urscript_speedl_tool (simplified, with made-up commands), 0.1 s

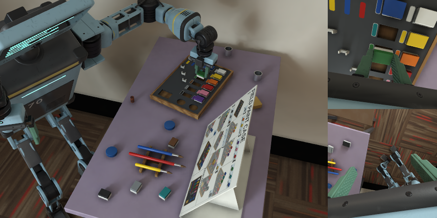R -415 735 596, 0 100 0, -98 0 -19, 110. L 163 1005 1213, 0 99 10, 84 6 -54, 37. Base. Camera 1060, -1 71 70, 100 1 0

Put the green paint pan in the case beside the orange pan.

right: speedl(in_tool([0.000, 0.000, 0.000, 0.00, 0.00, 0.00]), a=5)
right: rq_move(0)
left: speedl(in_tool([-0.008, 0.001, 0.018, 0.16, 0.22, 0.00]), a=5)
left: rq_move(193)
set_base([0.000, 0.000, 0.00])
